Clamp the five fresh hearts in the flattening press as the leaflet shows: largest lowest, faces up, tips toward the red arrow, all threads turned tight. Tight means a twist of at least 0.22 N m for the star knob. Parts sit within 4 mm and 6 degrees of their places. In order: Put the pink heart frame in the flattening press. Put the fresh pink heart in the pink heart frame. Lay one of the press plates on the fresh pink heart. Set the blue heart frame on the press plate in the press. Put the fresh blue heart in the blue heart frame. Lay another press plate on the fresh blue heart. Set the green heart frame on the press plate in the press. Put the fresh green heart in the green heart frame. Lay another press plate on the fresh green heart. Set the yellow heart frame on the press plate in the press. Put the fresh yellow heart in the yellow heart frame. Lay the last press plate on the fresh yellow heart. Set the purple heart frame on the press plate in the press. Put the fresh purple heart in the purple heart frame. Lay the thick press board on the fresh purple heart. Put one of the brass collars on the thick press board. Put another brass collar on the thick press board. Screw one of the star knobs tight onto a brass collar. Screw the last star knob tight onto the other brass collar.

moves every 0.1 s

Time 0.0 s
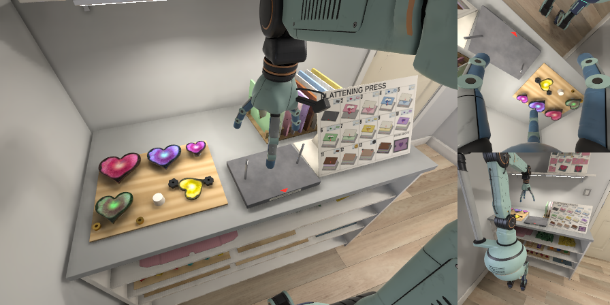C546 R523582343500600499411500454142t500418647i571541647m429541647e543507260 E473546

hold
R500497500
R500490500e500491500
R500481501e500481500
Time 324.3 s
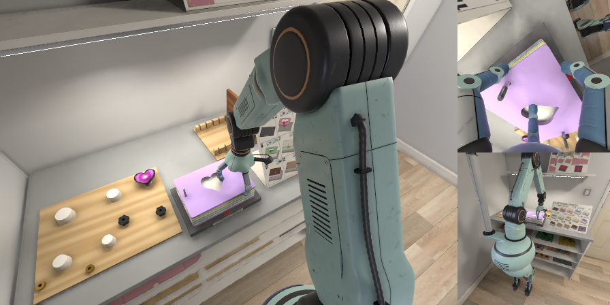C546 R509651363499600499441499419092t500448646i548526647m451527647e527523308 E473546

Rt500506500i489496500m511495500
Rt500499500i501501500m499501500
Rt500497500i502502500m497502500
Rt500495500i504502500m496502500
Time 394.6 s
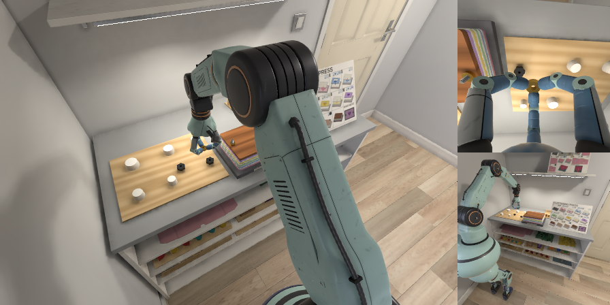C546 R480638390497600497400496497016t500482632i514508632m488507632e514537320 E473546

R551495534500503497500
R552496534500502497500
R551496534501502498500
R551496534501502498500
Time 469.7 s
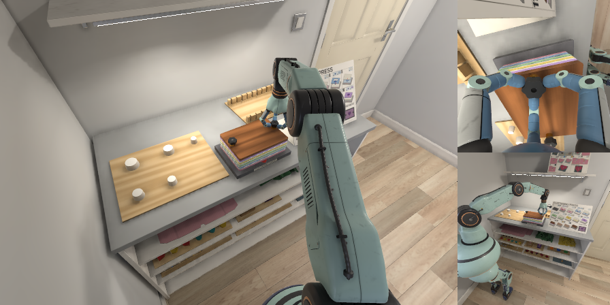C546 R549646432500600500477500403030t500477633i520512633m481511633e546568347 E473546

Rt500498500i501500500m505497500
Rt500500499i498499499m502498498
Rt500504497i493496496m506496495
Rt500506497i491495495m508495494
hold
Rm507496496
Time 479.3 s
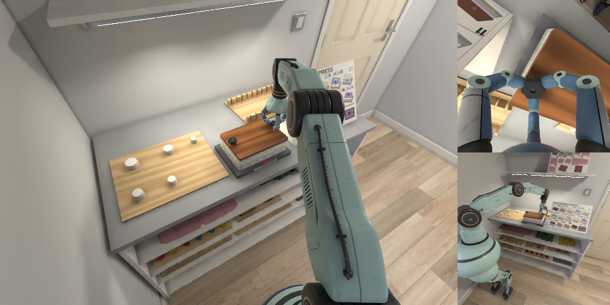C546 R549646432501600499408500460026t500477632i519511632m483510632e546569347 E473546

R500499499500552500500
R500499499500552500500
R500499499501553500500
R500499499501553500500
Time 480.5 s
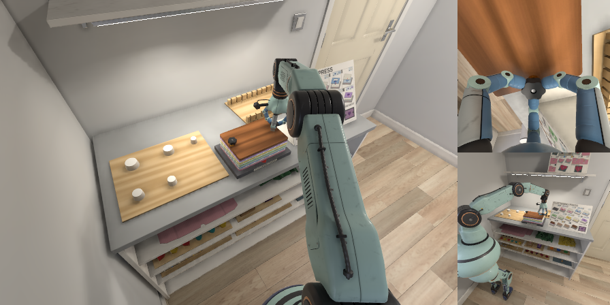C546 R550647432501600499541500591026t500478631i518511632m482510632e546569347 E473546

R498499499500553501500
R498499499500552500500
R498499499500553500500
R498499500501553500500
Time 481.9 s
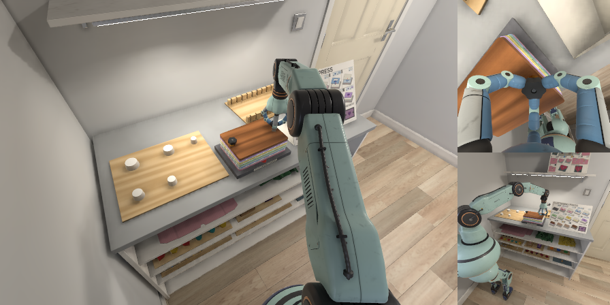C546 R550647432500600500574499433026t500478632i519511632m483511632e546568347 E473546

Rt500498500i502501500m498501500
R499500501500500500500t500496500i503502500m496502500
Rt500492500i506503499m492504499
R500500500t500494500i506503499m491504499
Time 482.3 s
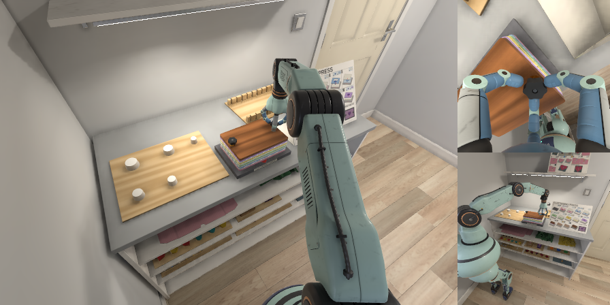C546 R549646432500600500574500433037t500472632i523514632m478513632e546568347 E473546

Ri504502500m494503500
Ri501500500m498501500
R500500500500488500500t500500501m500500501
R500500500500467500500
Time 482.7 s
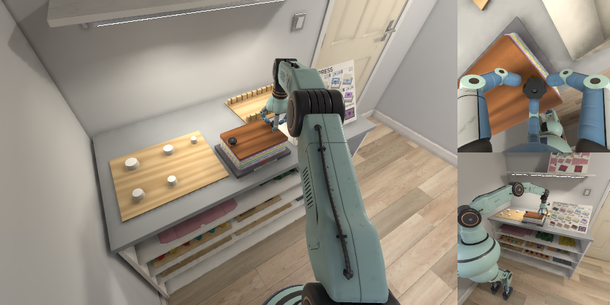C546 R549646432500600500583500444043t500470632i525515632m474515632e546568347 E473546

R500500500500452500500
R500500500500447500500
R500500500500448500500
R500500500500448500500
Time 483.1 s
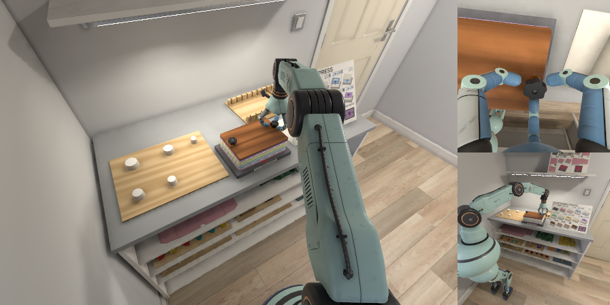C546 R549646432500600500598500519043t500470633i525515632m474515633e546568347 E473546

R500500500500447500500
R500500500500447500500
R500500500500448500500
R500500500500448500500
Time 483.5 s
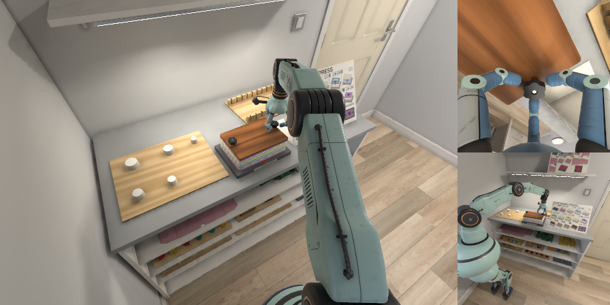C546 R549647432500600500554500584043t500470633i525515632m474515633e546568347 E473546

R500500500500448500500
R500500500500447500500
R500500500500447500500
R500500500500447500500
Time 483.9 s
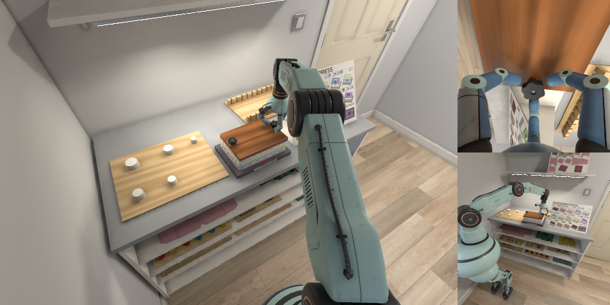C546 R549646432500600500477500597043t500470633i525515632m474515633e546568347 E473546

R500500500500448500500
R500500500500448500500
R500500500500448499500
R500500500500447499500
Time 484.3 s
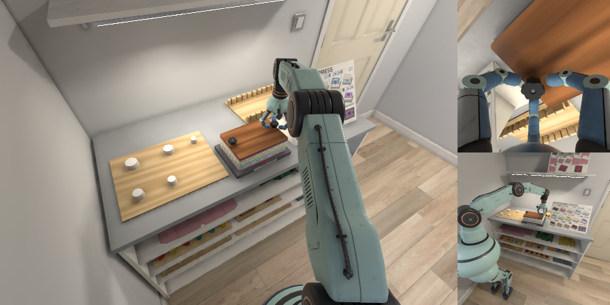C546 R549646432500600499414500551043t500470633i525515632m474515633e546569347 E473546

R500500500500447500500
R500500500500448500500
R500500500500448500500
R500500500500448500500
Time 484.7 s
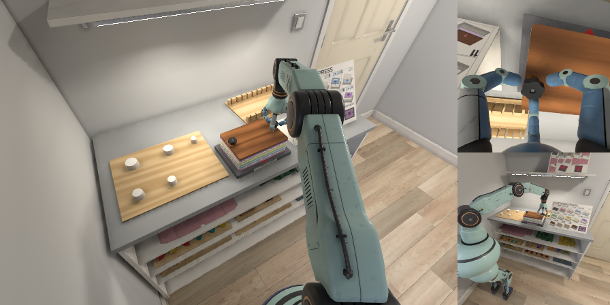C546 R549646432500600499401500483043t500470633i525515632m474515633e546569347 E473546

R500500500500448499500
R500500500500447499500
R500500500500447500500
R500500500500448500500
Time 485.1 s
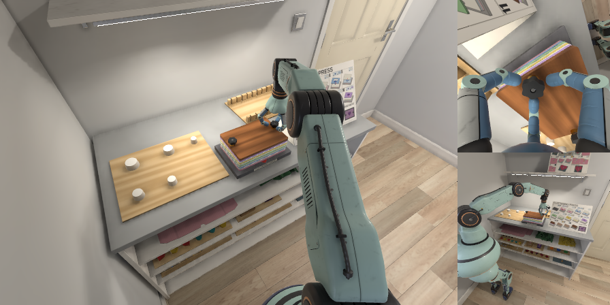C546 R549646432501600499444500417043t500470633i525515632m474515633e546569347 E473546

R500500500500460500500
R500500500500481500500
hold
hold
Rt500506500i496498501m504497500
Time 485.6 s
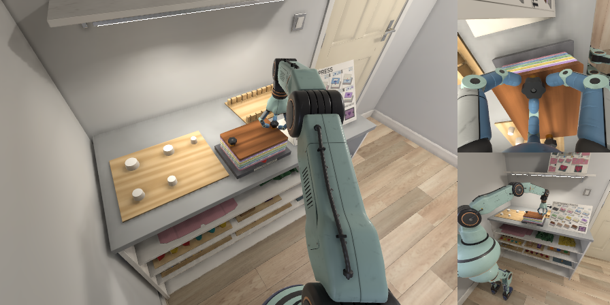C546 R550646432501600499477499403043t500470633i525515632m474515633e546569347 E473546

hold
Ri496498500m505497500
Rt500503500i495497500m505497500
Rt500503500i495497500m505497500
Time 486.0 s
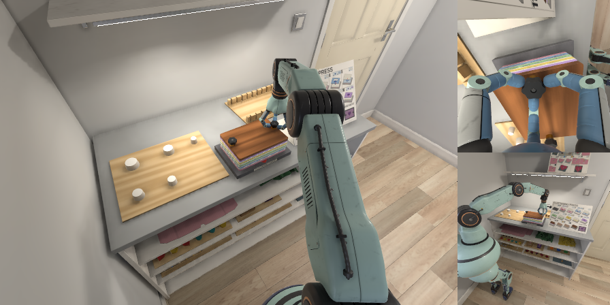C546 R550646432501600499477500403033t500476633i522513633m478512633e546569347 E473546

Rm505497500
Rt500498500i500500499m505497500
Rt500500499i497498498m503499498
Rt500504497i492495495m506497495
Rt500506496i490495494m508496494
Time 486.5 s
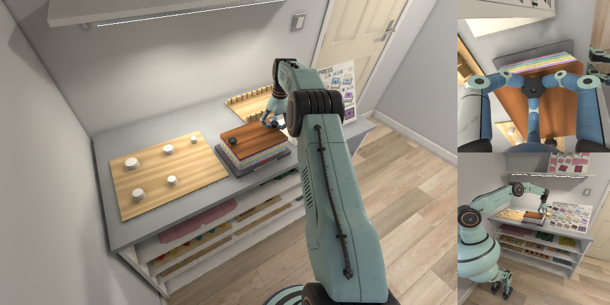C546 R549646432501600499477499403028t500476632i519511633m483510633e546568347 E473546

Rt500505497i491495495m507496495
hold
R500499500500503500500t500504498
R500499500500522500500
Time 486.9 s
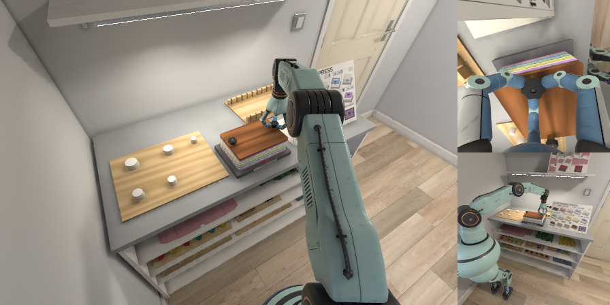C546 R550647432501600499471499404026t500477632i519510632m483510632e546568347 E473546

R500500500501542500500
R500500500501551500500t500505498i491496495m508496496
R500499500500553500500t500506497i490495494m509495495
R500499500500553500500i489495494m510495494
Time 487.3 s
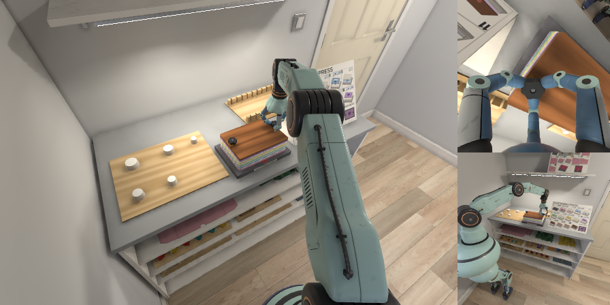C546 R549647432501600499413501451026t500477632i518510632m483510632e546568347 E473546

R500500500500553500500t500507496i489494493
R500500499500553500500
R500500499501552500500
R500499499501552500500
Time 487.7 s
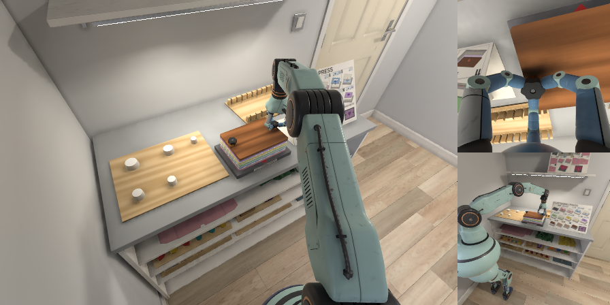C546 R549647432501600500404501529026t500478632i518510632m482510632e545568347 E473546

R500499499500553501500
R500500499500553501500
R500499499500553500500
R499499499500553500500
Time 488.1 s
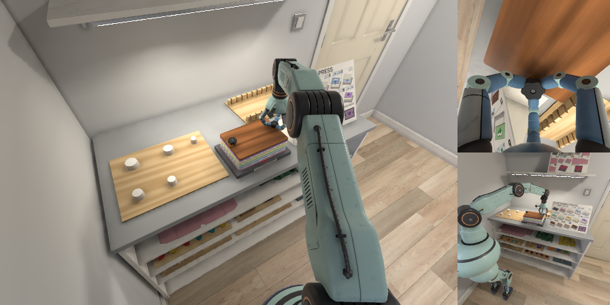C546 R550647432501600499455501589026t500478632i518511632m482510632e546569347 E473546

R499500499500552500500
R499499498501552500500
R499499498501552500500
R498500499500552500500
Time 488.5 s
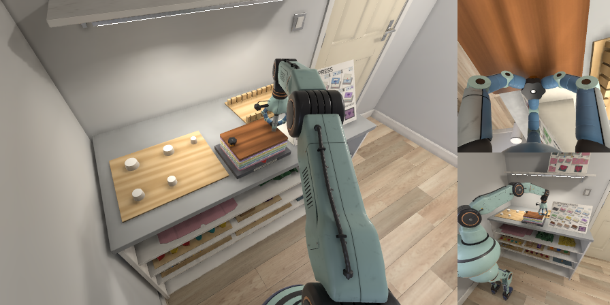C546 R550647432501600499532500595026t500478631i518511632m482510632e546569347 E473546

R498499499500553500500
R498499499500553500500
R498500499501553500500
R498500499501552500500
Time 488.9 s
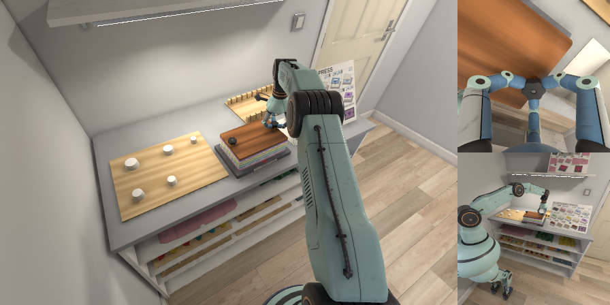C546 R550647432501600499586500551026t500478631i518511632m483510632e546569347 E473546

R498499500500553500500
R498499500500552500500
R498500500501552500500
R498500500501552500500
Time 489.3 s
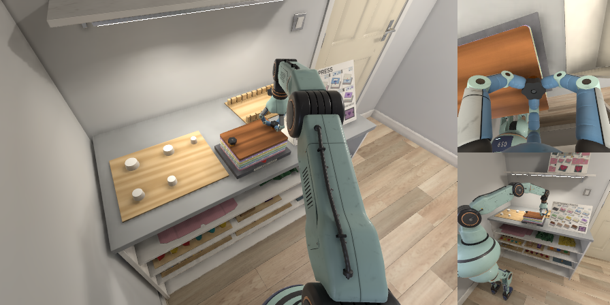C546 R550647432500600499593499465026t500478631i518511632m483510632e546569347 E473546

R498499500500550500500
R498499500500531500500
Rt500505498i488494493
hold
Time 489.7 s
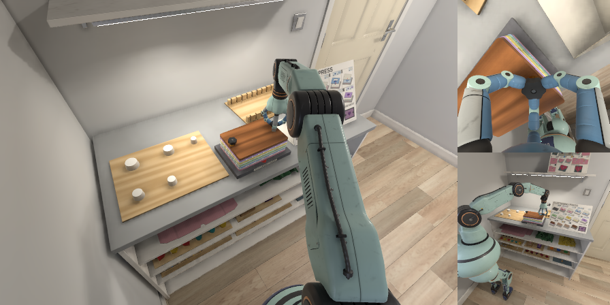C546 R550647432500600499574499432026t500478632i518511632m483510632e546569347 E473546

hold
Rt500503499i494497497m505497497
Rt500500499i500499500m501500500
Rt500498500i502501500m498501500
Rt500496500i503502500m497502500
Rt500492500i506503499m492504499
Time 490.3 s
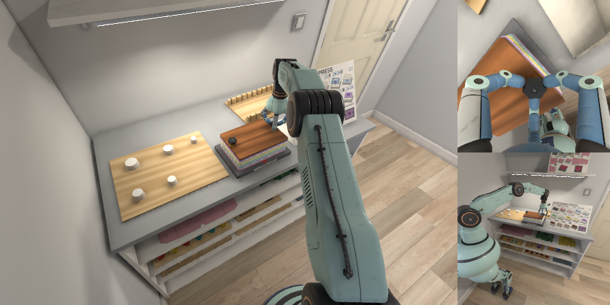C546 R549647432500600499574499433032t500475632i521513633m481512633e546569347 E473546

Rt500494500i506503499
Rm495502500
Ri502501500
R501501500500488500500t500500501
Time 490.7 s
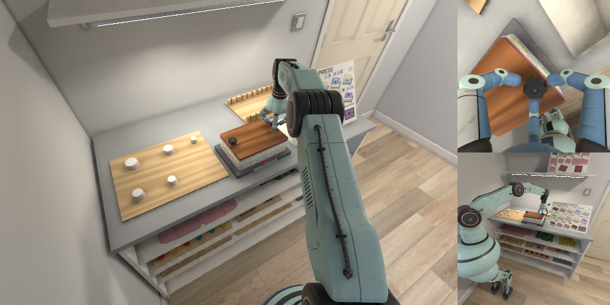C546 R549647432500600499576499435043t500470632i526515632m475515632e546569347 E473546

R501500500500467500500
R500500500500453500500
R500500500500448500500
R500500500500448500500
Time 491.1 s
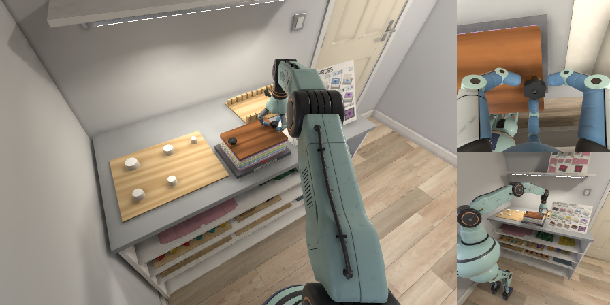C546 R549647432500600499600500500043t500470633i526515632m475515632e546569347 E473546

R500500500500448500500
R500500500500448500500
R500500500500447500500
R500500500499448500500
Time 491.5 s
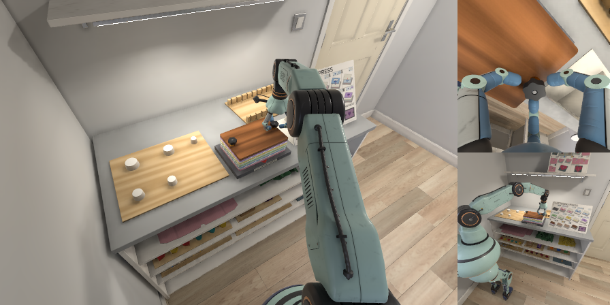C546 R549647432500600500570500572043t500470633i526515632m475515632e546568347 E473546

R500500500499448500500
R500500500500447501500
R500500500500447501500
R500500500500448500500
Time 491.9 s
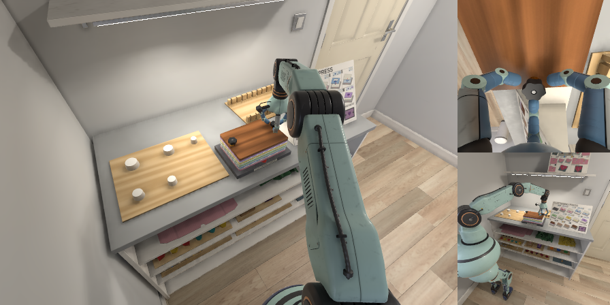C546 R549647432500600499496501600043t500470633i526515632m475515632e546569347 E473546

R500500500500448500500
R500500500500448500500
R500500500500447500500
R500500500500447500500
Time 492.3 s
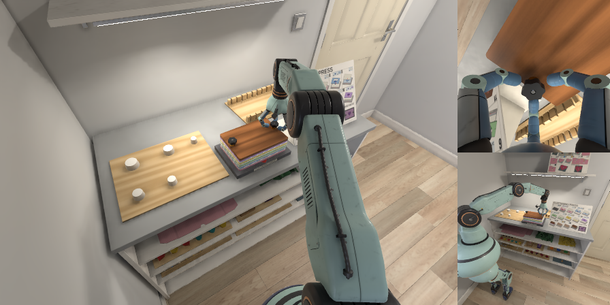C546 R549647432500600499426501567043t500470633i526515632m475515632e546569347 E473546

R500500500500448500500
R500500500500447500500
R500500500500448500500
R500500500500448500500
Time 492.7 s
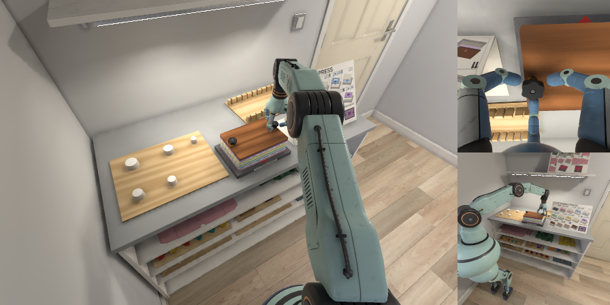C546 R550647432500600499400500493043t500470633i526515632m475515632e546569347 E473546

R500500500500448500500
R499500500500448500500
R499500500500447500500
R500500500500447500500
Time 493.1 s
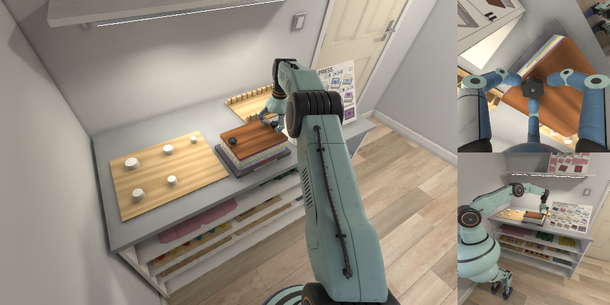C546 R549647432500600499436499424043t500470633i526515632m475515632e546569347 E473546

R501500500500448500500
R500500500500459500500
R500500500500481500500
hold
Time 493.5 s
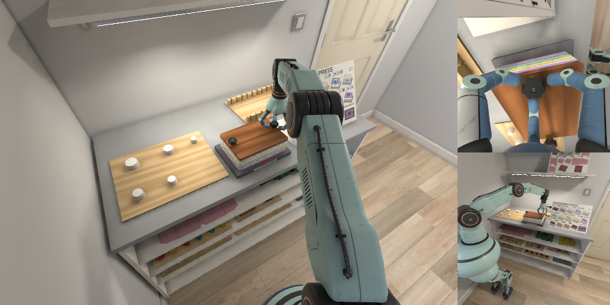C546 R549647432501600499477499403043t500470633i526515632m475515632e546569347 E473546

R500500500500500500500
hold
Rt500506499i496498500m504498500
hold
Rt500505500i496498500m504498500
Rt500503500i496497500m504498500
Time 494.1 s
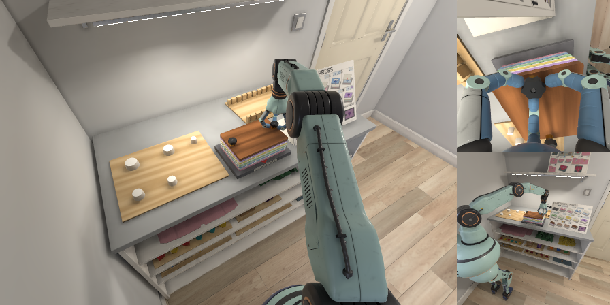C546 R549647432501600499477499403035t500476632i523514632m478513632e546569347 E473546

Rt500499500i496497500m504498500
Rt500497500m504498500
Ri496498500m504497500
Ri501500500m504497500
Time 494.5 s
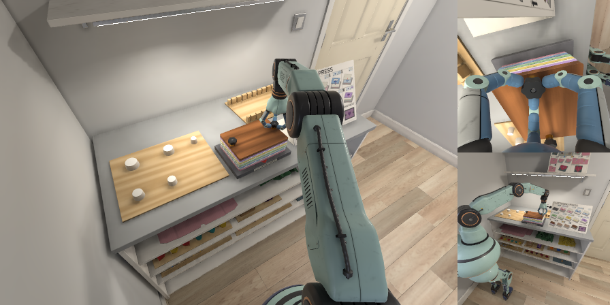C546 R549647432501600499477499403031t500474632i520511632m482511632e546569347 E473546

R500500501t500501500i499500500m500499500
Rt500508497i491495495m508495495
Rt500514493i482490488m516491487
Rt500517490i477487482m521488482
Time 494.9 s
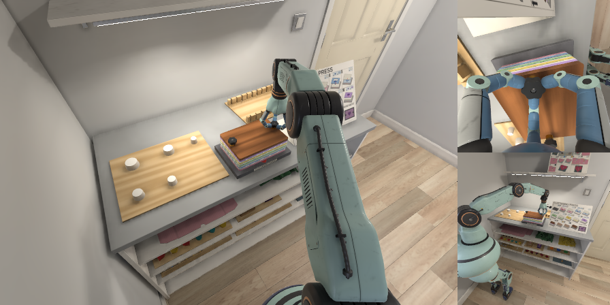C546 R549647432501600499477499403025t500478631i518511632m484510632e546570347 E473546

Rt500514491i479488483
Rt500514492m520488484
Ri479488484
hold
R500499500501512500500t500513492
R500499500501533500500
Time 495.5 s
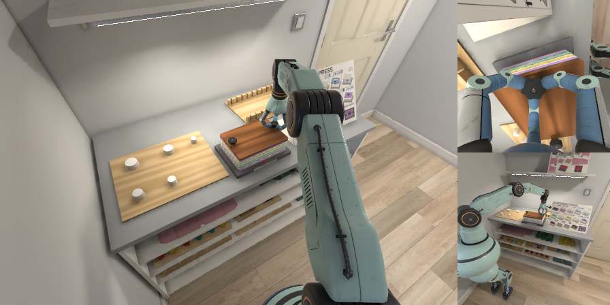C546 R549647432501600499464500407024t500478631i518510631m484510631e546569347 E473546

R500499500500547500500
R500499500500552500500
R500499500500553499500
R500499500500552500500
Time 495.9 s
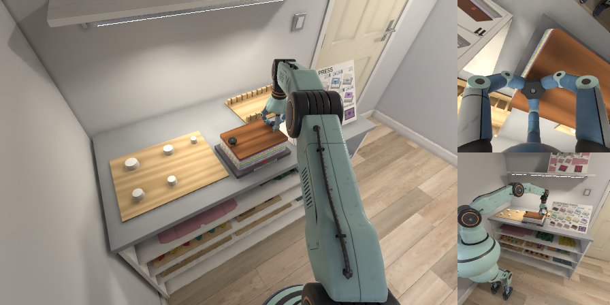C546 R549647432501600499408501460024t500478631i518510631m484509631e545569347 E473546

R500499499500552500500
R500499499500552500500
R500499499500553500500
R500499499500553499500
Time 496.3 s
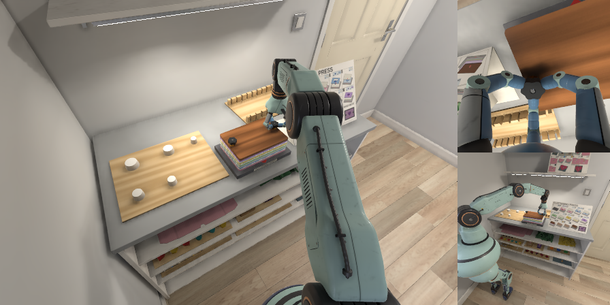C546 R549647432501600498408501538024t500478631i517510631m484509631e546570347 E473546

R500499498500553499500
R500499498501553500500
R499499498501553500500
R499499498500552500500
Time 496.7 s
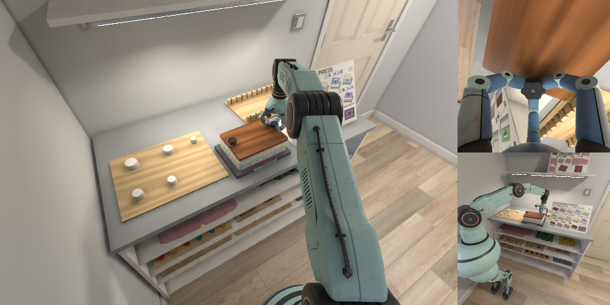C546 R550647432501600499464502593024t500478631i517511631m483509632e546570347 E473546

R499499498500552500500
R498499498500552500500
R498499498500552500500
R498499498500553499500
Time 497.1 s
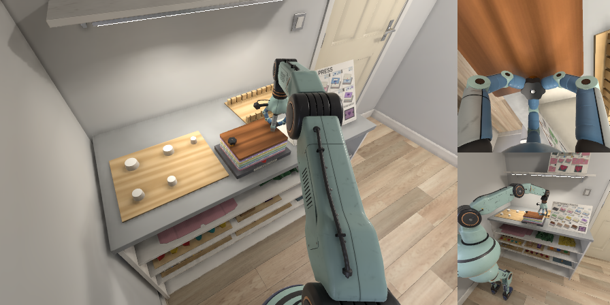C546 R550647432500600498542502591024t500478631i517511631m484509632e546571347 E473546

R498499499500553499500
R497499499501552500500
R497499499501552500500
R497499499500552499500
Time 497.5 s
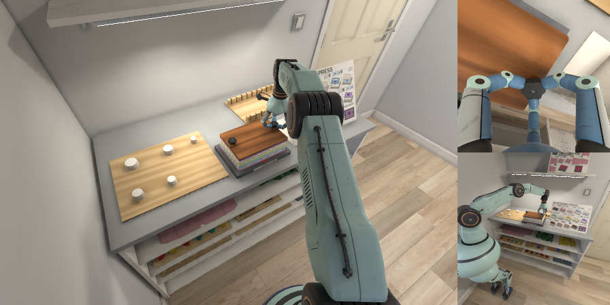C546 R550647432500600498594500533024t500478631i518511631m484509632e546570347 E473546

R497499500500552499500
R497499500500552500500
R497499500501553500500i480489485m521489484
R498499500501553499500
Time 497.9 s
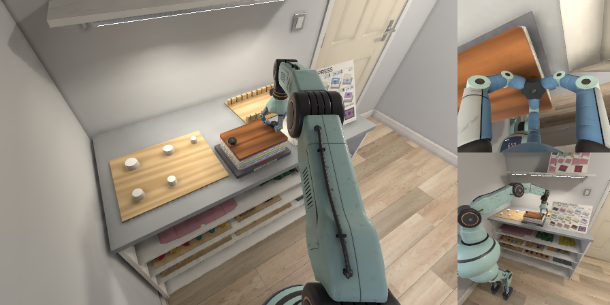C546 R550647432500600499593500464024t500478631i518510631m484510632e546569347 E473546

R498499501500540499500
R498499501500519500500
hold
hold
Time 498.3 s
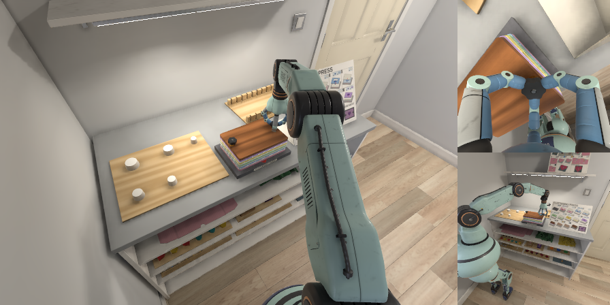C546 R550647432500600499574499433024t500479631i518511632m484510632e546569347 E473546

R500500500500500500500
hold
hold
hold
R500500500
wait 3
Rt500513493i480490486m519489485
Rt500506497i489495494m510494494
Rt500499500i499500500m501500500
Rt500498500i501501500m498501500
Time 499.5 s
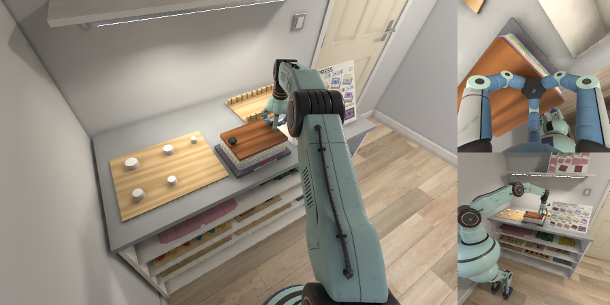C546 R550647432500600499574499433026t500478631i519511632m484510632e546569347 E473546

Rt500496500i503502500m497502500
Rt500492502i506504500m492505500
Rt500492502i507504500m491505500
Rt500497500i505503500m493503500
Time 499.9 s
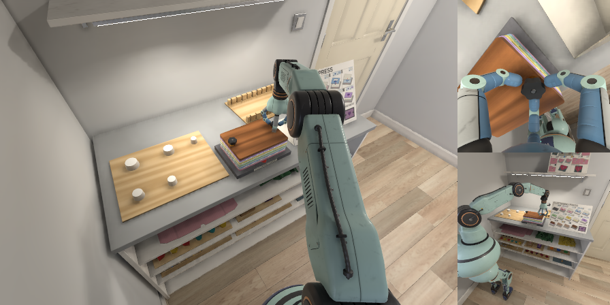C546 R550647432500600499574499433037t500472632i523513632m479513632e546569347 E473546

Rt500500499i502501500m497501500
R500500500500486500500
R499499501500466500500t500501500
R498499501500454500500
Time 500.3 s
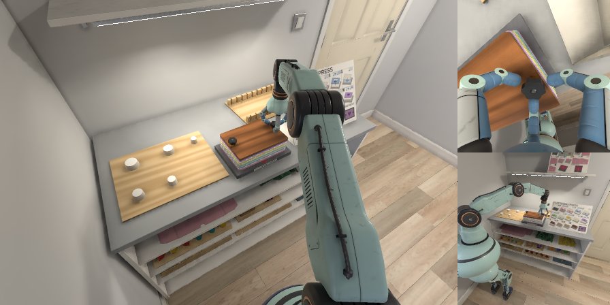C546 R550647432500600499584499445044t500470632i526515632m474515632e546569347 E473546

R499500501500451500500
R500500500500451500500
R501500500500451500500
R500500500500450500500
